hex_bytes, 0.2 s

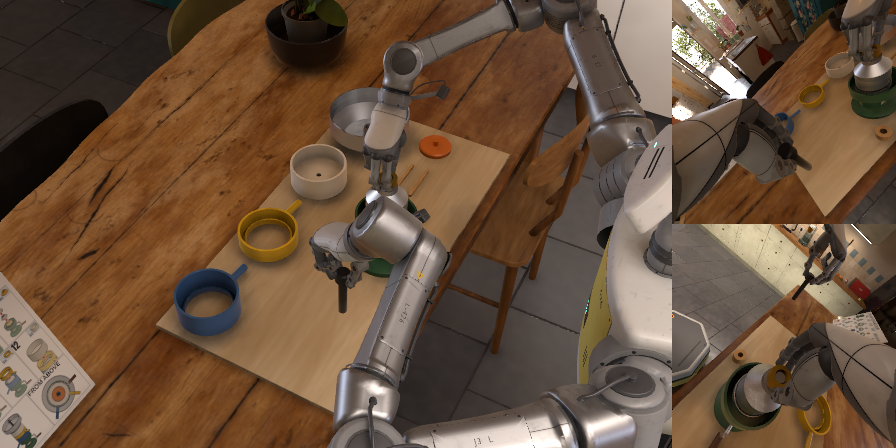R 90 1154 1228, 1 100 1, -42 1 -91, 32, tips 14 25 134, 26 73 135, 8 73 135, -11 46 60. L -2 1092 923, 0 100 0, 71 0 -70, 20, tips 15 -30 134, 26 -67 136, 6 -66 135, -11 -47 60. Base. Camera 1396, -1 72 69, 100 1 0

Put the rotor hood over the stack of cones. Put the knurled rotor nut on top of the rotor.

8027FF7F87FC80EBCDD727E677183380A84281A7FB84381C8008008008047FF800800800800F48800800800800800800800800800800800800800800800
